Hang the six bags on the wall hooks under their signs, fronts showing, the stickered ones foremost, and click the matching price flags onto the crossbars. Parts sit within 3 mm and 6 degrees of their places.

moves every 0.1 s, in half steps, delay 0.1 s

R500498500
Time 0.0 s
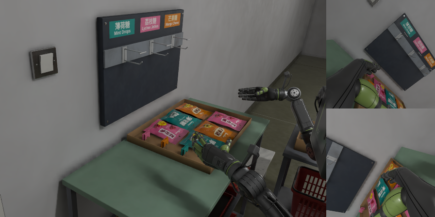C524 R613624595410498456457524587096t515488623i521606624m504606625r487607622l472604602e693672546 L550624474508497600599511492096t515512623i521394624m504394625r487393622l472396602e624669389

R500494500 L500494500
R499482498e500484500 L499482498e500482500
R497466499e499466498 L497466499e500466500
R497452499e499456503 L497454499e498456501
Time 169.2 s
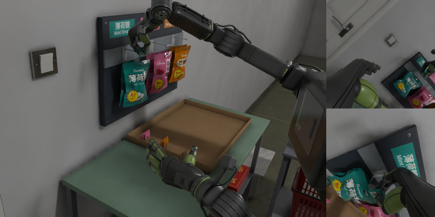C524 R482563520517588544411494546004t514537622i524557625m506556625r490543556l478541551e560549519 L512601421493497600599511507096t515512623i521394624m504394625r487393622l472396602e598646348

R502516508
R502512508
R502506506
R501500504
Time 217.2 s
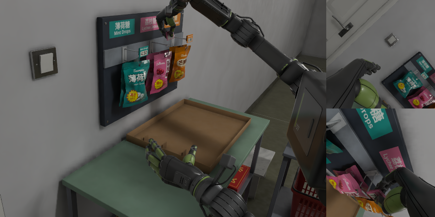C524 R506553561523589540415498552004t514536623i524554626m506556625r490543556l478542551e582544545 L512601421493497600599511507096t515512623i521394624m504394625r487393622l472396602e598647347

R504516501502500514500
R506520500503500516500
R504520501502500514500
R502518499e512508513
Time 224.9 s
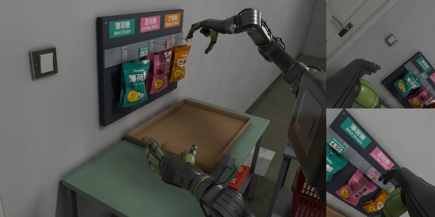C524 R537557542462584539426447542078t515500624i524594626m506594625r490541566l478539559e619562567 L512601421493497600599511507096t515512623i521394624m504394625r487393622l472396602e598646347

hold
hold
hold
hold
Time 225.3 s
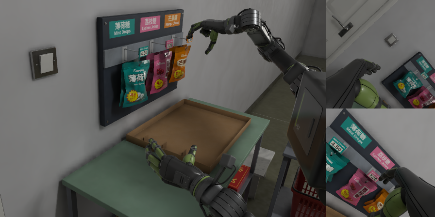C524 R537557542462584538426448542079t515500624i524594626m506594625r490541566l478539559e619562567 L512601421493497600599511507096t515512623i521394624m504394625r487393622l472396602e598646347

hold
hold
hold
hold
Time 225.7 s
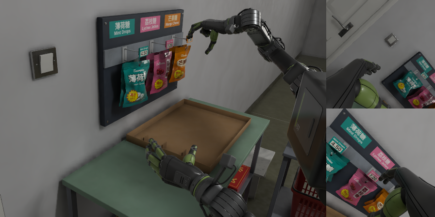C524 R537557542462584538426448542079t515500624i524594626m506594625r490541566l478539559e619562567 L512601421493497600599511507096t515512623i521394624m504394625r487393622l472396602e598646348

hold
hold
hold
hold
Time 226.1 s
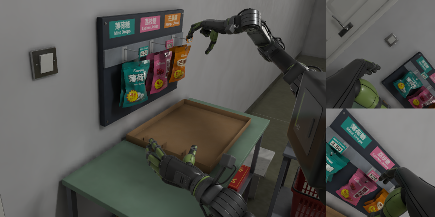C524 R537557542462584538426448542079t515500624i524594626m506594625r490541566l478539559e619562567 L512601421493497600599511507096t515512623i521394624m504394625r487393622l472396602e598646348

done
